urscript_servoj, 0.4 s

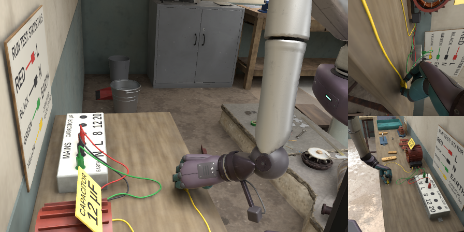R joints -36 70 15 98 69 -67 -75, 492 223 12, 29 -65 -70, 93 35 7, 3, tips 13 33 124, 16 59 126, 6 43 71, -10 40 62, -21 39 57. Torso joints 758. Camera 491 869 509, 6 -90 -44, -99 -10 7
servoj([-0.6242, 1.2221, 0.2676, 1.7173, 1.2105, -1.1659, -1.3068])
rq_move(246)
set_thumb([0.013, 0.033, 0.124])
set_index([0.016, 0.059, 0.126])
set_middle([0.006, 0.043, 0.071])
set_ring([-0.010, 0.040, 0.062])
set_little([-0.021, 0.039, 0.057])
set_torso([0.758])

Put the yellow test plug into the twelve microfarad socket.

servoj([-0.6014, 1.1652, 0.2847, 1.7665, 1.2043, -1.1752, -1.2904])
rq_move(255)
set_thumb([0.017, 0.051, 0.118])
set_index([0.019, 0.039, 0.118])
set_middle([0.006, 0.043, 0.067])
set_ring([-0.010, 0.040, 0.058])
set_little([-0.021, 0.039, 0.053])
